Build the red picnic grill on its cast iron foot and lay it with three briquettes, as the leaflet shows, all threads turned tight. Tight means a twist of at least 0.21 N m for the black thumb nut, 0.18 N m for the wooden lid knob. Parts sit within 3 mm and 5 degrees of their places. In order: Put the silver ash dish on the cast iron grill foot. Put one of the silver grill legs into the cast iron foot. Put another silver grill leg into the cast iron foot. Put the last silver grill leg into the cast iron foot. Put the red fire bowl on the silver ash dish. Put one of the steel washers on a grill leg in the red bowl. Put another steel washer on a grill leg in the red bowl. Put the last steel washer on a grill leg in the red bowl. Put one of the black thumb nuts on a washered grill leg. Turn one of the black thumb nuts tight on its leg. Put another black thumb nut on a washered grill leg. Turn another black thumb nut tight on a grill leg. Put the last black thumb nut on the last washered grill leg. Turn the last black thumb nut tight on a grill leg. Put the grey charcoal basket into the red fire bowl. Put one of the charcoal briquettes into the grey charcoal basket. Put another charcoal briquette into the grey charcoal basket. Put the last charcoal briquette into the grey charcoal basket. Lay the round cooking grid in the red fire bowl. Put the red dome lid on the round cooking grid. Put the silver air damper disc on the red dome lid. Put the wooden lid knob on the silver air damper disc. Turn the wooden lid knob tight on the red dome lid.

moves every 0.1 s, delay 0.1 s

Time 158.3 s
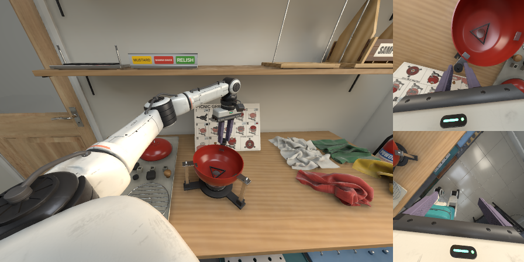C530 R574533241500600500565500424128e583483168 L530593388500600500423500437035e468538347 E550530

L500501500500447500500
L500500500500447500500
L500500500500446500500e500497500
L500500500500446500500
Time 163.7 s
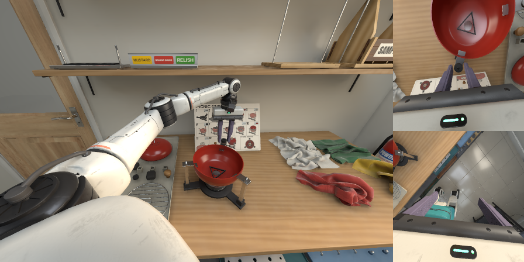C530 R574533241500600500565500424128e583483168 L530593388500600500400500492035e468538347 E550530

L500501500500464500500
L500500501501452500500
L500500500500447500500
L500500500500446500500
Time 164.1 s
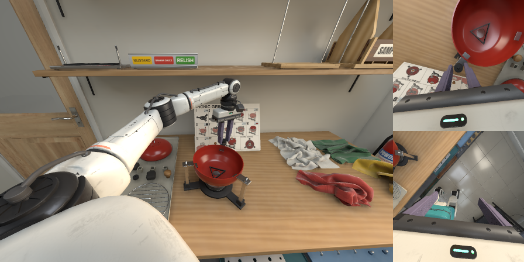C530 R574533241500600500565500424128e583483168 L530593388500600500423500437035e468538347 E550530

L500500500500447500500e500498500
L500500500500447500500
L500500500500446500500
L500500500500446500500
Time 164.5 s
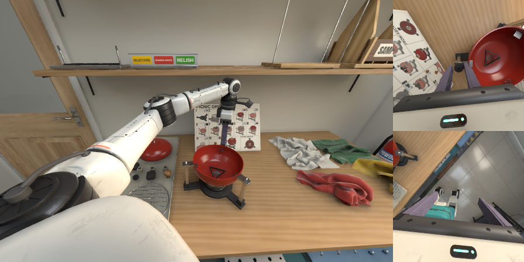C530 R574533241500600500565500424128e583483168 L530593388500600501494501400035e468538347 E550530

L500500500500446500500
L500500499500446500500e500498500
L500500499500447500500
L499500500500447500500
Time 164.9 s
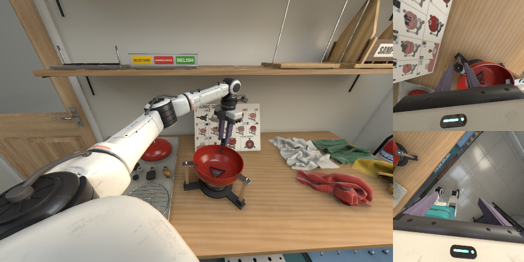C530 R574533241500600500565500424128e583483168 L530593388500600501570501428035e468539347 E550530

L500501500499446500500
L500500501500446500500
L500500500500446500500e500497500
L500500500500446500500
